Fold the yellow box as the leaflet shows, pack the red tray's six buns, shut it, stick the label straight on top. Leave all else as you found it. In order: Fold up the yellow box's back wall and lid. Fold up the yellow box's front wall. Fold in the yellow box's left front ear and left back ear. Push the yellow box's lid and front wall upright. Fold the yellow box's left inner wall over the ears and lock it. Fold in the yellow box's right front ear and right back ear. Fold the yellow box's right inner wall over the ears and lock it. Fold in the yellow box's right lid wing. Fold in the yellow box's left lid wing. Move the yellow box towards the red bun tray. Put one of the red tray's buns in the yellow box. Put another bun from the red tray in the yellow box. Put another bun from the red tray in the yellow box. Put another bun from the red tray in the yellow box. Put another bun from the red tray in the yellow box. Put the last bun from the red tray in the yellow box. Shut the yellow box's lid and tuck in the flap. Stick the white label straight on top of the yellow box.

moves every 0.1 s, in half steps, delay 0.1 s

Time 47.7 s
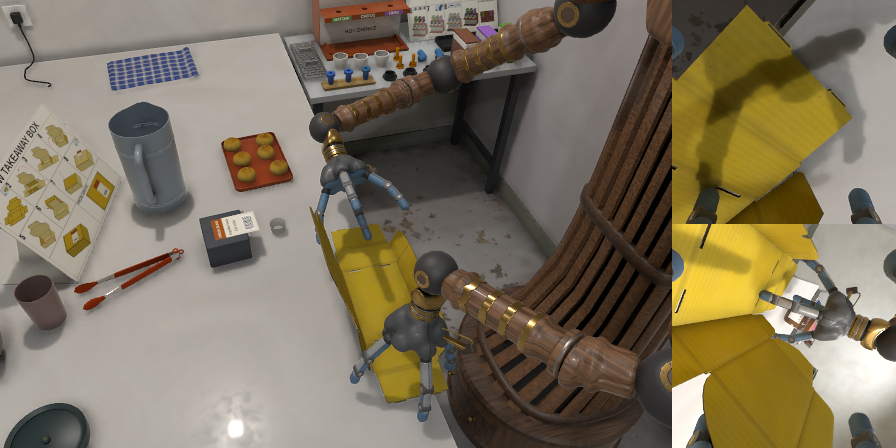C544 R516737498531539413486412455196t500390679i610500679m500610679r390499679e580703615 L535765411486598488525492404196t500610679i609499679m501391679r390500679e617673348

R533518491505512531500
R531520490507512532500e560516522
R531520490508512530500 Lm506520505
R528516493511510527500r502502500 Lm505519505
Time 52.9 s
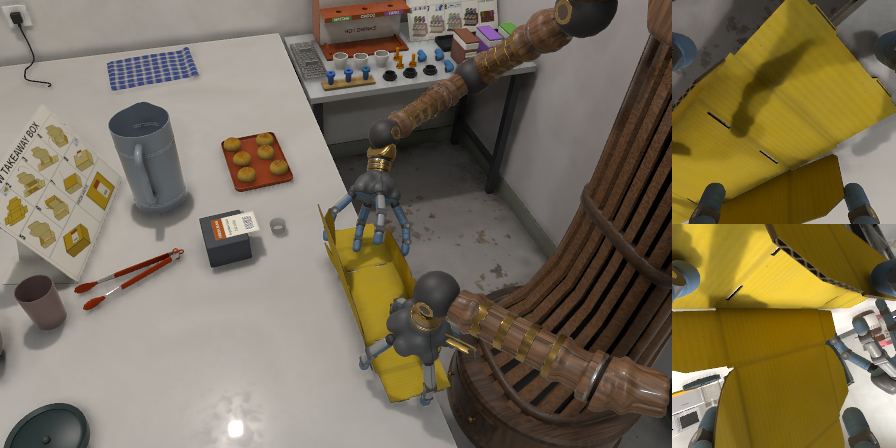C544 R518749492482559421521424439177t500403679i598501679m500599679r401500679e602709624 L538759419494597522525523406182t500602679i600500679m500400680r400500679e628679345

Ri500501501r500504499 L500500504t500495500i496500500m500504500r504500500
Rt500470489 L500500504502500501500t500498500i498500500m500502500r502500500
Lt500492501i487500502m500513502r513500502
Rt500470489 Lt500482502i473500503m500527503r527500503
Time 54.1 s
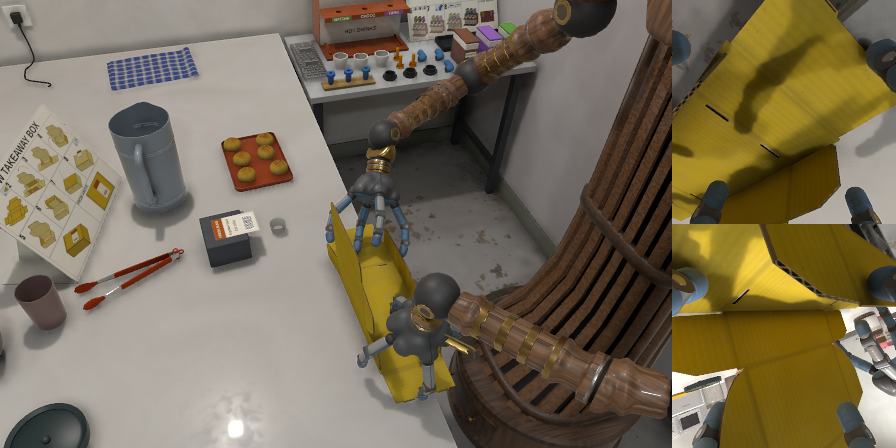C544 R518750492482559421520424438161t500410680i595502680m500590680r410500680e603709624 L538760420493597524525525406170t500595679i603500677m500406679r397500677e629680345

Ri501498500r497500500 Lr506500502
Rt500494499m500503499
Rr498500500
Ri500498500m500502500 Li499500500r501500500
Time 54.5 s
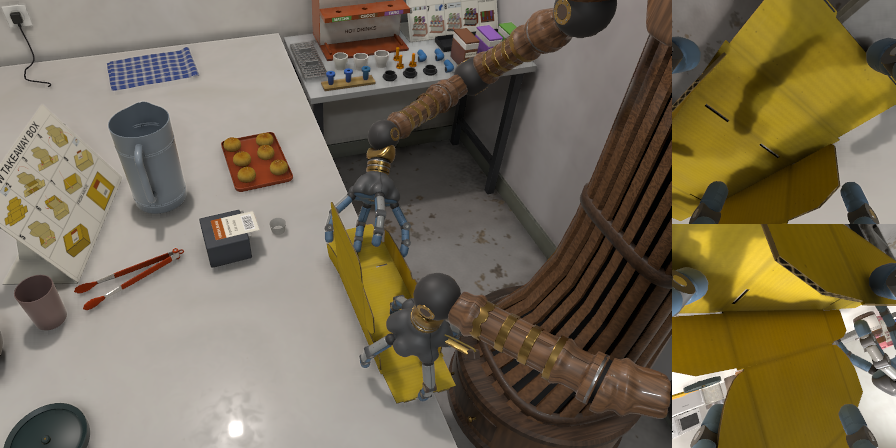C544 R518750492482559421520424439165t500409680i597502679m500594679r407500679e602709623 L538760420493597524525525406171t500596679i596500679m500405679r404500679e629680345

Lt500501500m500501500
Lt500499500
Rr499500500 L501500503t500494501i489500501m500511501r510500501
L500500504t500497500i497500500m500503500r502500500
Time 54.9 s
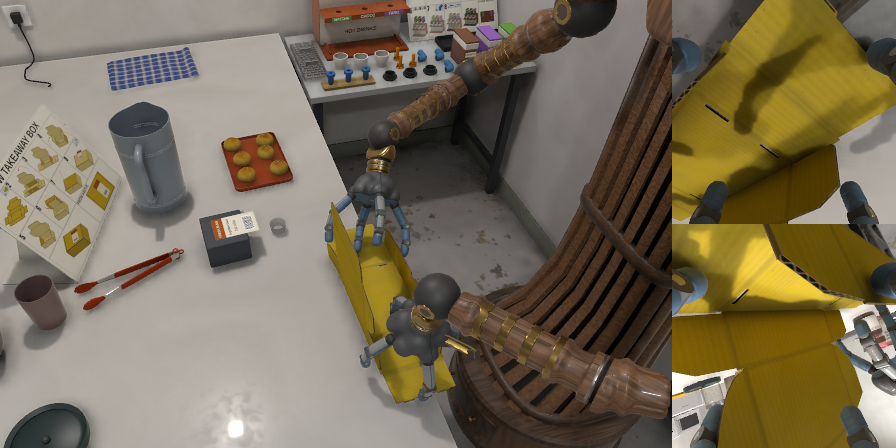C544 R518750492483559421520424439167t500409679i598502679m500596679r406500679e602709623 L538760420493597524525525406170t500595679i595500679m500406679r405500679e629680345

L499500506502500501500t500496500i496500500m500503500r504500500
L499500506i498500499m500501499r503500499
L500500504t500498500i496500500m500503500
L500500504t500497500i495500500m500505500r504500500
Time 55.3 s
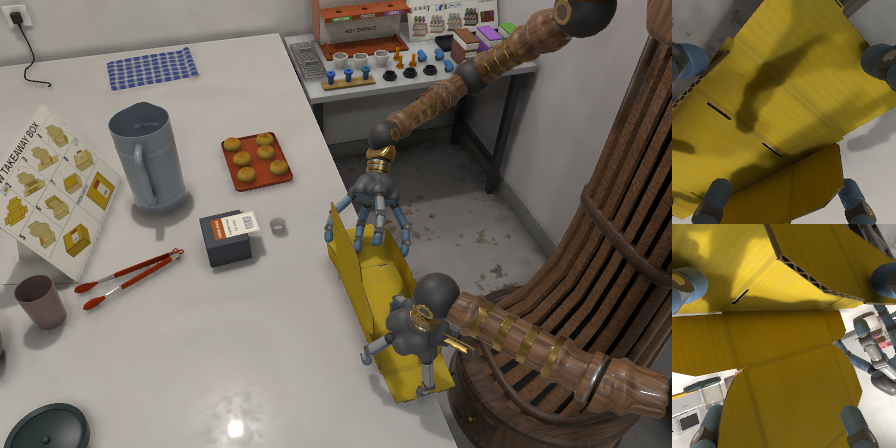C544 R518750492483559421520424439167t500409679i598502679m500596679r406500679e602709623 L538760421493597525525526407159t500590679i589500679m500411679r411500679e629681346

L500502504502500501500t500496500i496499500r504500500
L500502504t500496500i495499500m500505500r505500500
Lt500496500i500499500m500504500r505500500
L501500503502500501500t500497500m500505500r505500500
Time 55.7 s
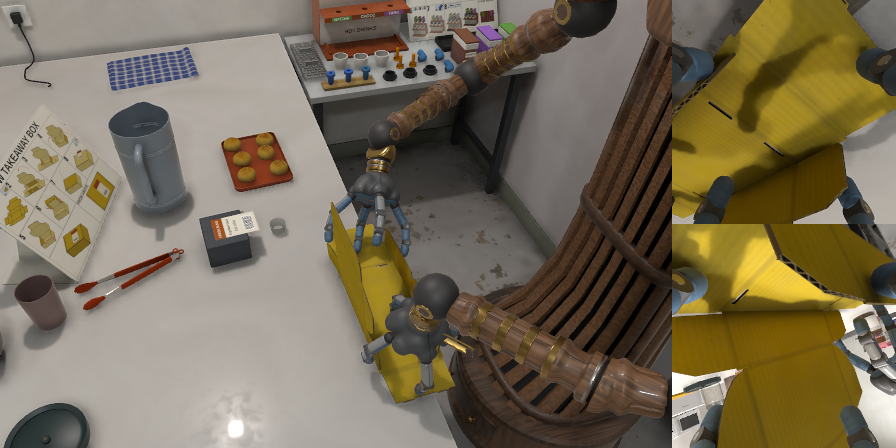C544 R518750492483559421520424439167t500409679i598502679m500596679r406500679e602709623 L538760421493596525525527407151t500586679i585501679m500416679r416500679e629681346

L501500503t500496500m500504500r504500500
L501500503m500505500r505500500
L501500503502500501500t500496500m500505500r504500500
L501500503t500492500m500505500r505500500
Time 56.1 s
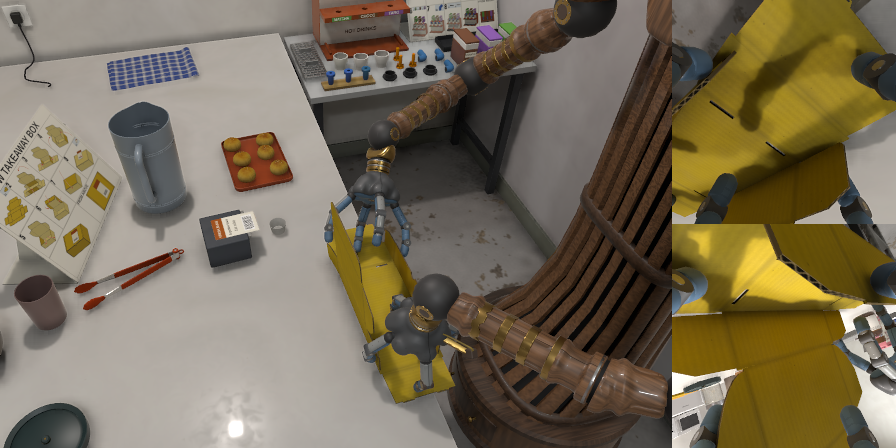C544 R518750492483559421520424439167t500409679i598502679m500596679r406500679e602709623 L537761422492596526524528407142t500582679i586501679m500421679r421500679e629682346

Lt500497500i492499501m500507500r507500500
L501502503502500501500t500490500i479499500m500517499r518500499
Lt500482498i464499497m500531495r532500495
L501500503501500503500t500481498i468500497m500528495r530500495
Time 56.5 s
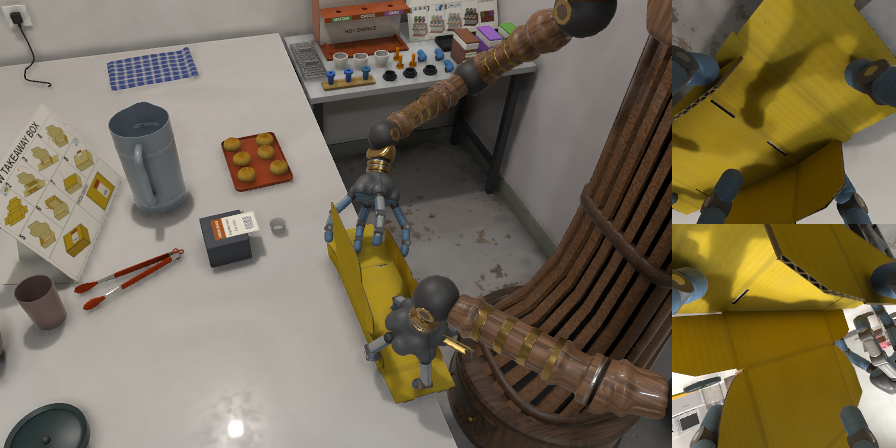C544 R518750492483559421520424439167t500409679i598502679m500596679r406500679e602709623 L537761423492596528524529407121t500574679i576500679m500433678r432500678e630682346

L502500501t500483497i472500495m500524494r527500494
Ri500498500 L503500499t500504501i506501501m500484503r486501503
L502500501502500501500t500503502i509501502m500484505r483501504
Lt500507502i516501503m500481505r476501504
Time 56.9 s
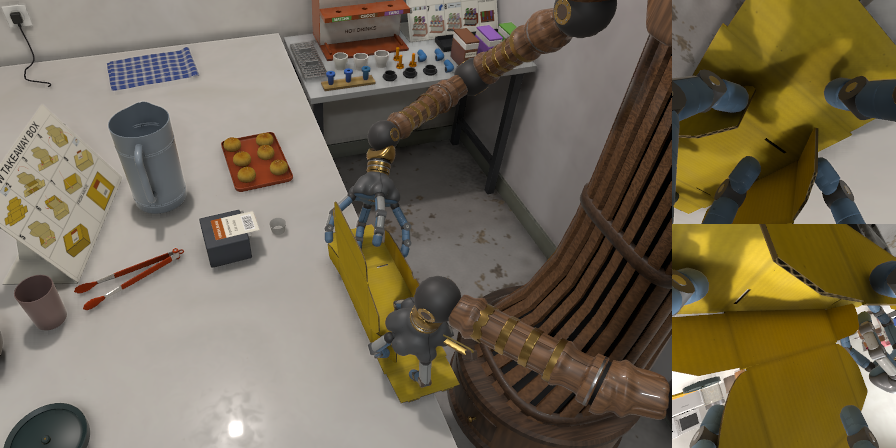C544 R518750492483559421520423439166t500410680i598501679m500596679r406500679e603709623 L537761423491596528524529407091t500560678i555500677m500450676r448500677e631683347

L501500503t500499501i507500502m500496502r489500502
L500502504502500501500i504499501m500499500r501500500
Lt500499500i504499500m500501500r501500499
L501500503t500496500i500499499m500503500r505500499
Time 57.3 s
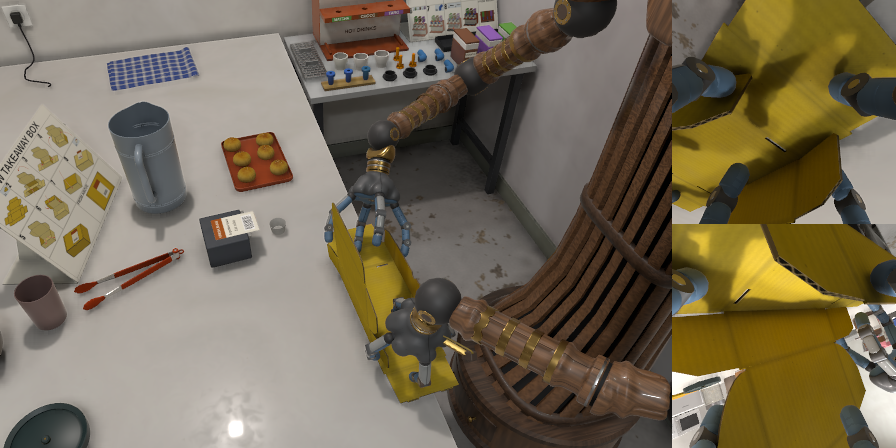C544 R518750492483559421520424439166t500410680i598501679m500596679r406500679e602709623 L537762423491595530523531408103t500561679i566501680m500439679r433501680e631684347

Li499499499m500503500r505500500
L500498504501498503500t500495500i499499500m500505500r508500500
L500498504t500496500i500499500m500504500r505500500
L502498505t500495500m500505500r505499500
